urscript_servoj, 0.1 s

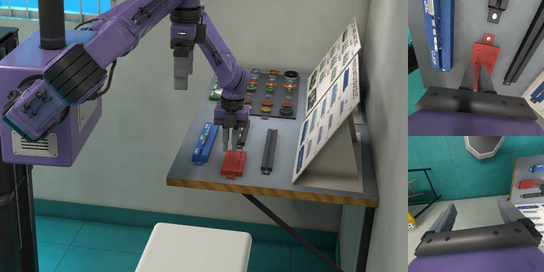R joints 138 46 83 103 76 140 -172, 387 -173 391, 0 0 -100, 0 100 0, 94. L joints 130 36 31 107 -47 -62 -32, 485 226 49, 0 0 -100, 100 -7 0, 14. Torso joints 715. Base. Camera 530 -1562 868, -6 91 -40, 100 8 3
servoj([2.4078, 0.8087, 1.4559, 1.8020, 1.3187, 2.4489, -3.0071]) # right
rq_move(0) # right
servoj([2.2664, 0.6262, 0.5391, 1.8719, -0.8122, -1.0885, -0.5580]) # left
rq_move(217) # left
set_torso([0.715])
set_base([0.000, 0.000, 0.0000])

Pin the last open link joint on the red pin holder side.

servoj([2.2638, 0.6264, 0.5370, 1.8733, -0.8189, -1.0810, -0.5580]) # left
set_base([0.000, 0.000, -0.0004])
